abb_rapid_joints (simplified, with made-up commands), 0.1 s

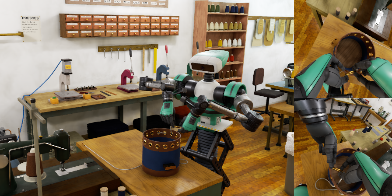R joints 103 26 -86 93 87 -71 53, 496 47 1107, -25 15 -96, 91 36 -18, 0, tips 15 36 124, 16 55 125, 6 45 63, -10 43 56, -22 42 51. L joints 73 44 -51 94 95 -91 89, 490 91 1105, -41 -75 -52, -62 -19 76, 9, tips 15 -30 125, 15 -63 126, 6 -44 74, -10 -39 64, -21 -39 59. Torso joints 296. Base. Camera 1899 1003 1708, -75 -62 -25, -64 77 2
T_ROB_R: MoveAbsJ [103.4,26.2,-86.2,92.9,86.7,-70.6,52.6], v10, fine, tool0;
T_ROB_R: g_MoveTo 0.0;
T_ROB_R: Set_thumb [15.0,36.4,124.2];
T_ROB_R: Set_index [16.1,55.3,125.4];
T_ROB_R: Set_middle [6.3,45.3,62.5];
T_ROB_R: Set_ring [-10.0,43.1,55.5];
T_ROB_R: Set_little [-21.8,41.7,50.9];
T_ROB_L: MoveAbsJ [73.4,44.0,-51.5,93.9,94.9,-91.3,89.0], v10, fine, tool0;
T_ROB_L: g_MoveTo 8.6;
T_ROB_L: Set_thumb [15.2,-30.0,124.5];
T_ROB_L: Set_index [15.2,-63.3,125.8];
T_ROB_L: Set_middle [6.4,-43.8,73.6];
T_ROB_L: Set_ring [-9.6,-39.5,64.4];
T_ROB_L: Set_little [-21.4,-39.3,59.3];
Set_torso [295.8];
Set_base [0.0,0.0,0.0];

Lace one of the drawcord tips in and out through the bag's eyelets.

T_ROB_R: MoveAbsJ [101.7,25.8,-85.4,90.2,89.1,-70.0,45.6], v150, fine, tool0;
T_ROB_R: g_MoveTo 0.2;
T_ROB_R: Set_thumb [16.1,46.4,121.1];
T_ROB_R: Set_index [17.8,45.2,121.8];
T_ROB_R: Set_middle [6.3,45.4,62.4];
T_ROB_R: Set_ring [-10.3,42.5,55.6];
T_ROB_R: Set_little [-21.4,41.7,50.9];
T_ROB_L: MoveAbsJ [73.7,45.8,-52.4,95.0,96.0,-91.4,92.9], v80, fine, tool0;
T_ROB_L: g_MoveTo 8.7;
T_ROB_L: Set_thumb [15.3,-29.4,124.5];
T_ROB_L: Set_index [15.9,-63.6,125.8];
T_ROB_L: Set_middle [6.6,-43.7,73.6];
T_ROB_L: Set_ring [-9.6,-39.5,65.5];
T_ROB_L: Set_little [-21.1,-39.2,59.4];
Set_torso [297.0];
Set_base [-0.1,0.1,0.0];
